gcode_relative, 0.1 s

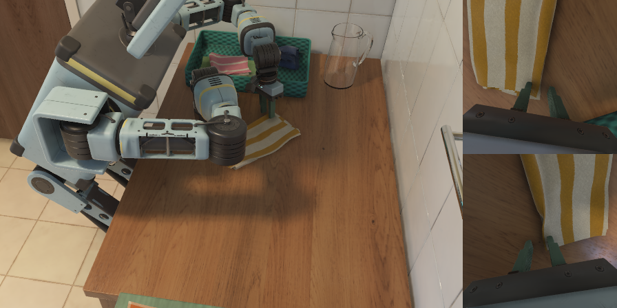R 315 67 23, 8 -9 -99, 70 -70 12, 30. L 471 228 23, 9 -9 -99, -71 69 -12, 32. Base. Camera 569 -1006 1021, -13 71 -70, 98 18 0

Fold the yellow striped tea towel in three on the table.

T1 G91 G1 X-2.4 Y2.6 Z7.0 A1.4 B1.2 C0.0 S33.7
T2 G91 G1 X-2.2 Y2.6 Z7.5 A1.3 B1.5 C0.0 S34.1
